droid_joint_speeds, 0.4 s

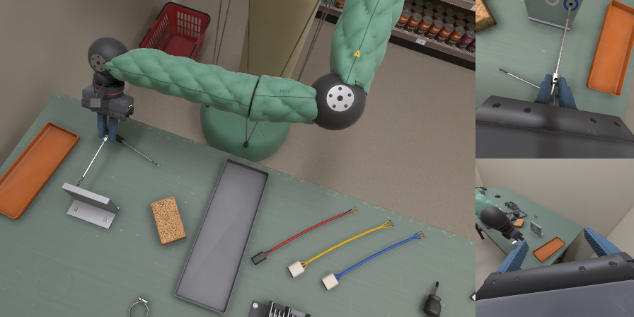R joints -1 40 18 116 93 -58 113, 698 -455 361, 69 68 -23, 71 -58 40, 110. L joints 59 13 -89 92 -151 85 92, 763 -135 77, 49 9 -87, 18 -98 0, 16. Torso joints 900. Camera 993 281 847, -41 -11 -91, -48 87 11

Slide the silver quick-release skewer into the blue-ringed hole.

[0.00, 0.00, 0.00, 0.00, 0.00, 0.00, 0.00, 0.00, 0.01, 0.00, 0.01, -0.04, 0.01, -0.02, -0.02, 1.00, 0.000]
